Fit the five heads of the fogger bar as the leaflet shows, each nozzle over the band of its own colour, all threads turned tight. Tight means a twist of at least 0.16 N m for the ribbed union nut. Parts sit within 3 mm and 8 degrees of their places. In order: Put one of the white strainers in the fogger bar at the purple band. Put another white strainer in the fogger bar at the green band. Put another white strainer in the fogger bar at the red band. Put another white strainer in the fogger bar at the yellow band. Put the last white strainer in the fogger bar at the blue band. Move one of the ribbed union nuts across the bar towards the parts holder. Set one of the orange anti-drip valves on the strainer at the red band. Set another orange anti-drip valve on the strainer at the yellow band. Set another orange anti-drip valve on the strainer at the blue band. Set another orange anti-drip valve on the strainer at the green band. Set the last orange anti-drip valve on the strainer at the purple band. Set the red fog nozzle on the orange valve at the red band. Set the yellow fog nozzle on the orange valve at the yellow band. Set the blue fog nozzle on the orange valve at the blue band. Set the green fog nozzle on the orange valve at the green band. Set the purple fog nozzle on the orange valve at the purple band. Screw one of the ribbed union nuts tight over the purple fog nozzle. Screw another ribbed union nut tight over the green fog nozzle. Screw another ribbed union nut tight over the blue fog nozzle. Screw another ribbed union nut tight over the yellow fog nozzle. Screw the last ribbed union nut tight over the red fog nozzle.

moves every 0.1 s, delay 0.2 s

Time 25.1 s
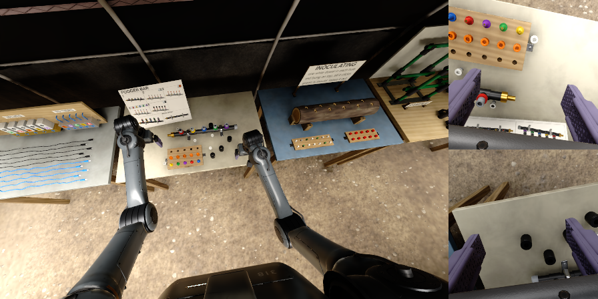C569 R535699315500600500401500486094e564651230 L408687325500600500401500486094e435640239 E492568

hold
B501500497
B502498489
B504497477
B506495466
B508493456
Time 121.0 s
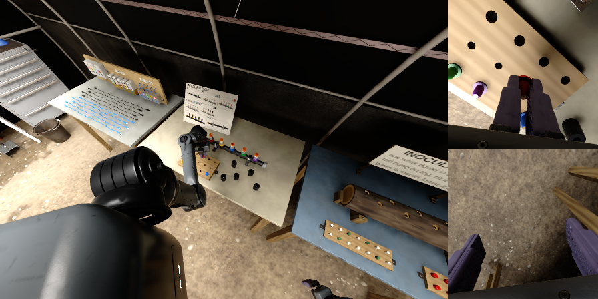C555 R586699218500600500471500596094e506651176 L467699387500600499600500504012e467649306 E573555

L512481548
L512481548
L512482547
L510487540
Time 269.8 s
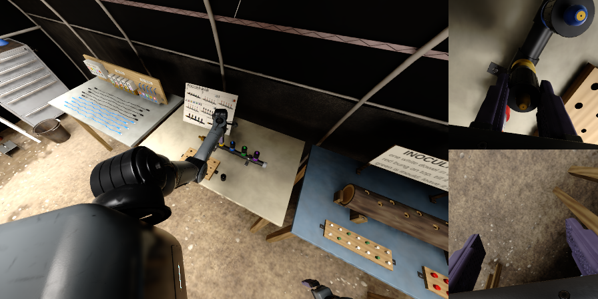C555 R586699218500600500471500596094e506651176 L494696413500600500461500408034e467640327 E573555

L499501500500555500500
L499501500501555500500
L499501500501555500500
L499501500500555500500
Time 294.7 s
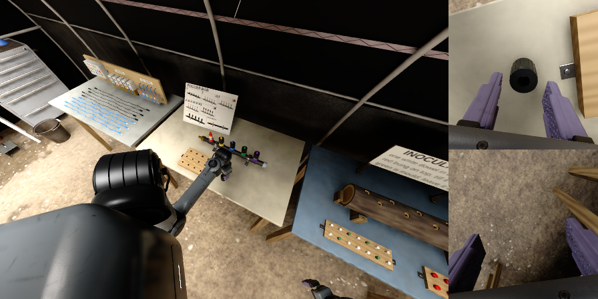C555 R586699218500600500471500596094e506651176 L498710353500600500439500579048e449652277 E573555

L500515500
L500510500500500500495
L500505500
hold
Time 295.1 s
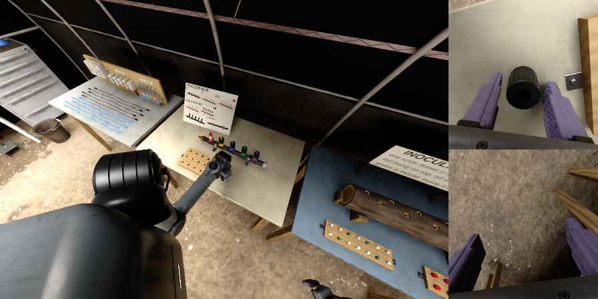C555 R586699218500600500471500596094e506651176 L498717353500600500439500579048e449652278 E573555

hold
L500500500500500500495
hold
L500500500500500500495
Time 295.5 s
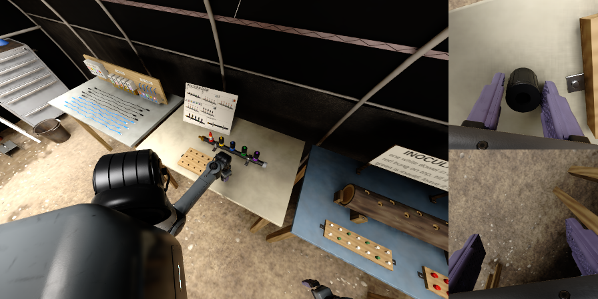C555 R586699218500600500471500596094e506651176 L498718353500600500439500579038e449652278 E573555

hold
L500500500500500500495
hold
L500498500500497500500
L500490500500479500500
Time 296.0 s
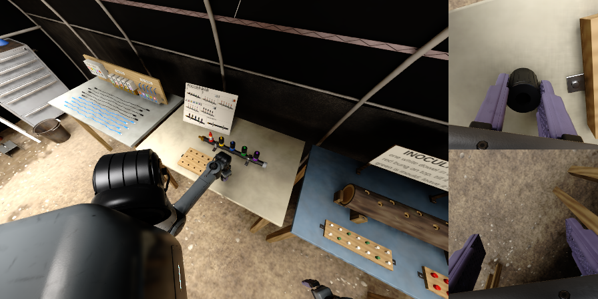C555 R586699218500600500471500596094e506651176 L498718353500600500439500579034e449652278 E573555

L500481501500460500504
L499473505500452500500
L496467511500451500500
L494466517500451500500
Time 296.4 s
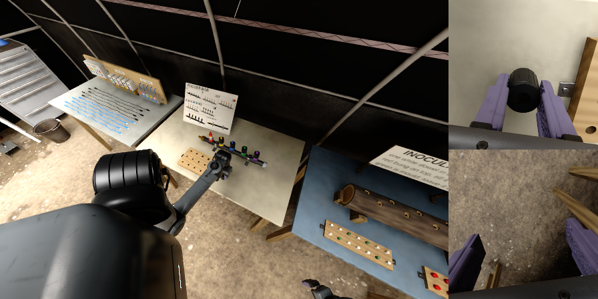C555 R586699218500600500471500596094e506651176 L498710354500600500408500539034e448652279 E573555

L493469522500451500500
L493471526500451500500
L492474528500451500500
L491476530500451500500
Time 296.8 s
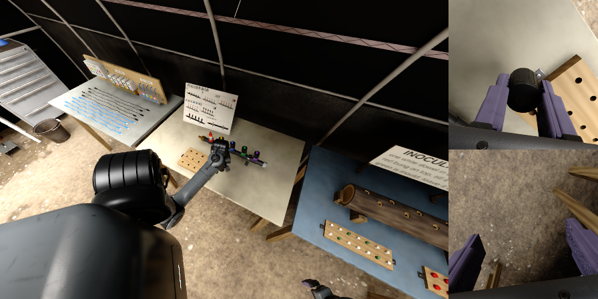C555 R586699218500600500471500596094e506651176 L495696363500600500406500465034e446652290 E573555

L490478531500450500500
L490480533500451500500
L489482533500451500500
L489483534500451500500
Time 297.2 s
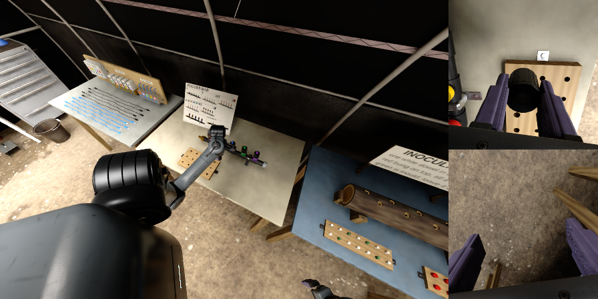C555 R586699218500600500471500596094e506651176 L490686377500600500457500410034e444650305 E573555

L489484535500451500500
L489486536500451500500e507490528
L489488536500451500500e512491523
L489490535500450501500e510488525
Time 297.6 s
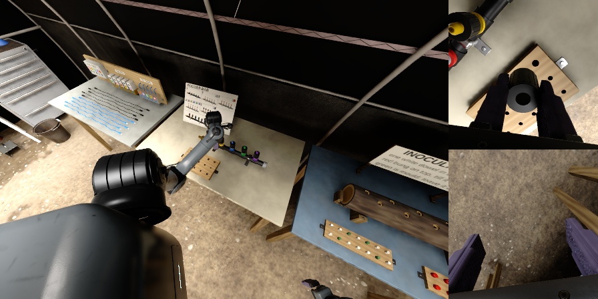C555 R586699218500600500471500596094e506651176 L485679393500600500532500405034e446645320 E573555

L488491537500450501500
L488494538501451500500
L488497537501451500500
L489504534501451500500
